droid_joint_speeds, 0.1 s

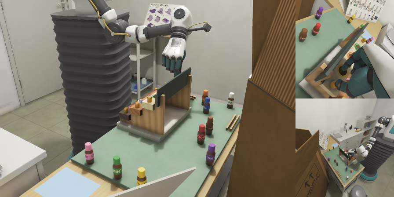R joints 28 0 75 -38 -101 83, 500 -336 175, 0 -1 -100, -2 -100 1, 11, tips 15 28 124, 15 66 126, 7 43 74, -10 40 66, -21 39 60. Torso joints 450. Base. Camera 663 -1230 513, -27 86 -43, 95 30 0

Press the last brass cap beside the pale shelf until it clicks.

[-0.04, 0.01, -0.05, 0.02, 0.07, 0.06, 0.88, 0.000, 0.000, 0.000, 0.000, 0.000, 0.000, 0.000, 0.000, 0.000, 0.000, 0.000, 0.000, 0.000, 0.000, 0.000, -0.001, 0.000, 0.000, 0.00]
